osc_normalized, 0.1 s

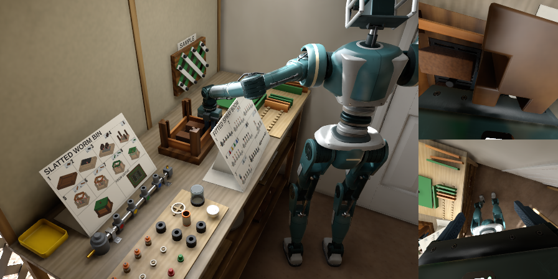R 404 -103 1332, 0 0 -100, 0 -100 0, 110. L 73 646 926, 0 0 -100, -42 -91 0, 20. Base. Camera -1241 632 1835, 80 1 -59, 1 -100 -1

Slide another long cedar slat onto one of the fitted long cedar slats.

[0.000, 0.000, 0.000, 0.000, 0.000, 0.000, -1.00, 0.008, -0.006, 0.105, 0.000, 0.000, 0.000, 0.64, 0.000, 0.000, 0.000]
